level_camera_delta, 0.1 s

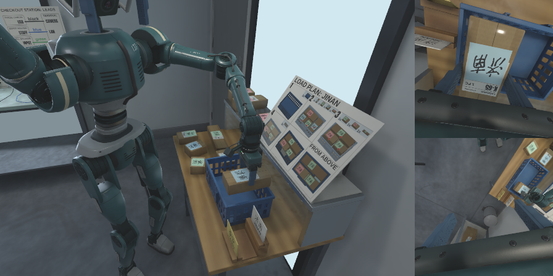R -164 54 492, 0 100 0, 51 0 86, 110. L 146 583 657, 2 100 1, -26 0 97, 76. Base. Camera 775, 0 54 84, 100 0 0

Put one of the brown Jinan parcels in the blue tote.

R500500500 L495507497500500500486 B500500500
